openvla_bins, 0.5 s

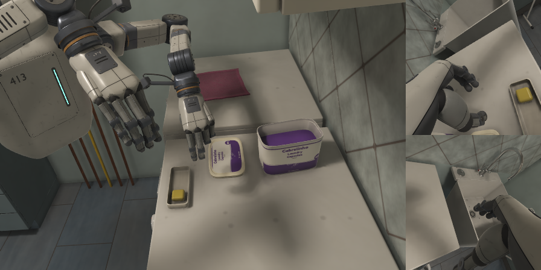R -120 -18 564, 11 79 61, 70 37 -61, 96, tips 15 -12 123, 21 106 124, 4 106 125, -13 107 122, -28 104 102. L -20 35 843, 12 81 57, -23 -54 81, 44, tips 15 -17 124, 23 -76 125, 6 -76 125, -10 -40 65, -21 -39 59. Camera 690, -11 -79 -61

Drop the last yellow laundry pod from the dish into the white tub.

128 128 128 128 128 128 255 128 128 128 128 128 128 128 128 128 128 128 128 128 128 128 87 176 146 130 162 153 118 128 128 128 128 128 128 128 128 128 128 128 128 128 128 128
